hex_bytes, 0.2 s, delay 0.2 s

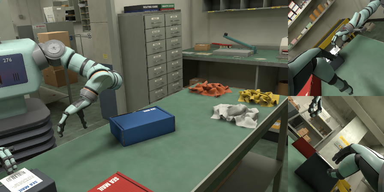R -433 427 635, 63 57 -52, 44 -82 -36, 24, tips 13 21 104, 18 58 105, 4 58 105. L -272 364 768, -15 99 -6, 68 14 72, 81, tips 13 10 103, 17 -85 105, 3 -89 105. Base. Camera 510, -2 32 95, 100 7 0

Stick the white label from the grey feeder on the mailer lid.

80A8028007E9808809B24800800800800800800800800800800800800800800800000800800800800800800800800800800800800
